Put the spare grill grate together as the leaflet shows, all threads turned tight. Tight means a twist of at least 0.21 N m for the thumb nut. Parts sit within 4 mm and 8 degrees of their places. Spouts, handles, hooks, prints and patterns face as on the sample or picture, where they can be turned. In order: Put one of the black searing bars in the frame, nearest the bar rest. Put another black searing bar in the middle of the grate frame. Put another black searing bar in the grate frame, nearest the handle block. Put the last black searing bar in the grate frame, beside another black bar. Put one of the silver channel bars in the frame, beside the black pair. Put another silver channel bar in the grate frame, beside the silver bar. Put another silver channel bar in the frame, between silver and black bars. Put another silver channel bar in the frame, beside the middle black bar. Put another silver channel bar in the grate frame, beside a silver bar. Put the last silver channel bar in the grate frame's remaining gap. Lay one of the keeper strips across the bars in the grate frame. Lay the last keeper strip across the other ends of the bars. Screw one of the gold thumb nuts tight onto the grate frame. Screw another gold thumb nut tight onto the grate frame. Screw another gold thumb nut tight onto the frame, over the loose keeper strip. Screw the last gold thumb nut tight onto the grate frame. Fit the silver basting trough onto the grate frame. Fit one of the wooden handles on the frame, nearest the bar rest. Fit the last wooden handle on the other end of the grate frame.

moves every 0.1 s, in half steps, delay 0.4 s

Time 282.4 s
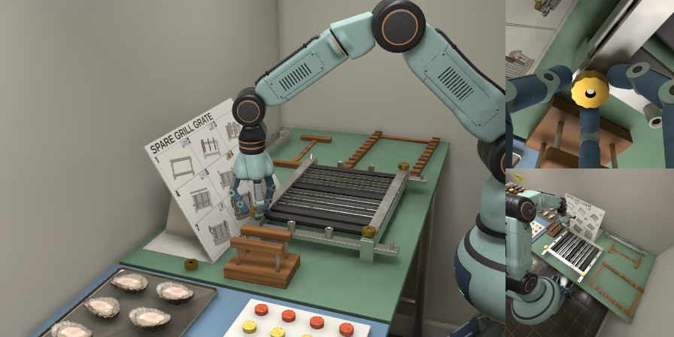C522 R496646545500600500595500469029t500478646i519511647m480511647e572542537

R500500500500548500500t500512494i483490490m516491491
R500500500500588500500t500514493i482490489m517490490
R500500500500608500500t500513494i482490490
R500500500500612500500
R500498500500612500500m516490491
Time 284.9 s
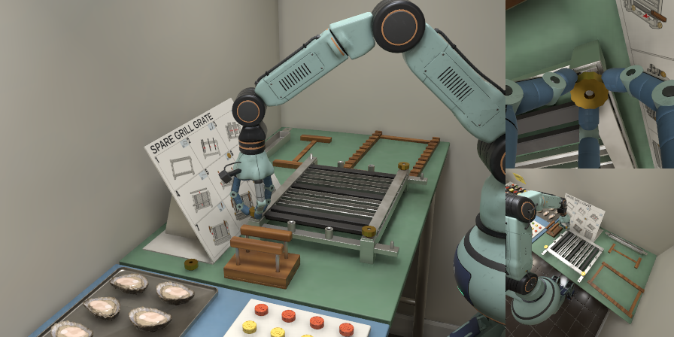C522 R496646545500600500492500600023t500480646i517510646m482509646e572543537

R500498500502610501500
R500500500500612500500
R500498500500604500500
R500498500500564500500
R500498500500524500500
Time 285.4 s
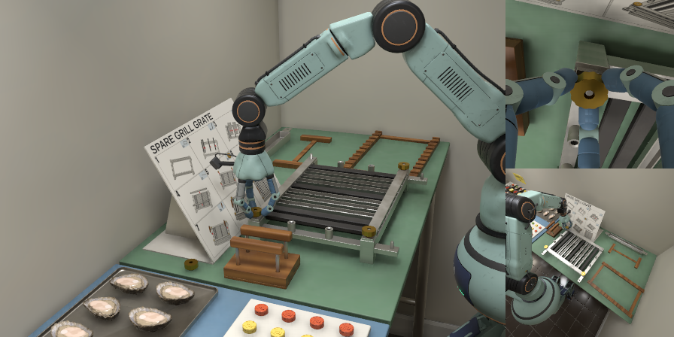C522 R496646545500600500582500558023t500480646i517510646m482509646e572542537

hold
hold
hold
Rt500513494i483490491m517491492
hold
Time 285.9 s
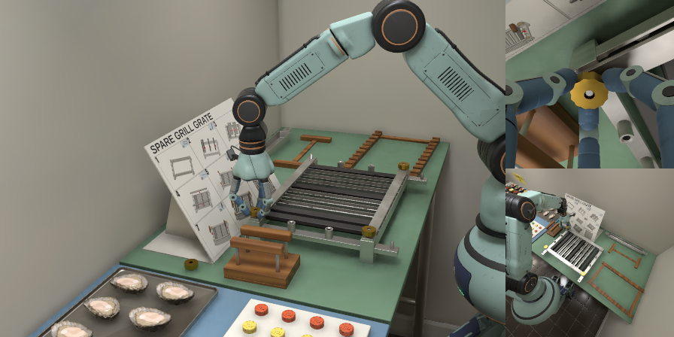C522 R496646545500600500599500511023t500480646i517510646m482509646e572542537

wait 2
Rt500507497i491495496m509495496
R500498500500492500500t500501500i499500500m500499500
R500498500500452500500t500498500i502501500m498501500
R500498500500410500500t500496500i503502500m497502500
R501498498500394500500i503501499
R500500500500390500500t500498500
R500500500500388500500t500499500i503501500m499501500
R500500500500388500500t500499500m499501500
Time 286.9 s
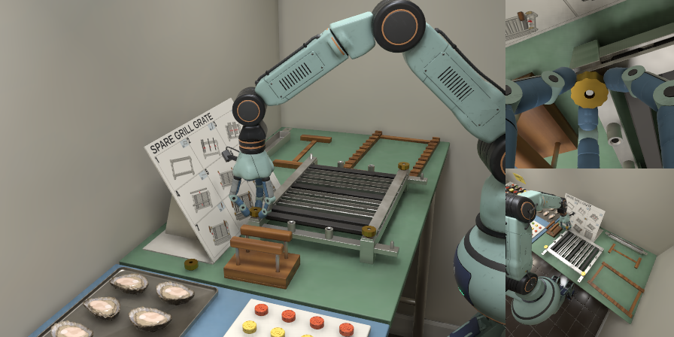C522 R496646545500600500589500545029t500478646i519512647m479510647e572542537

R500500500500390500500t500499500
R500500500500390500500t500499500
R500500500498388499500
R500500500498390499500t500499500
R500502500500390500500
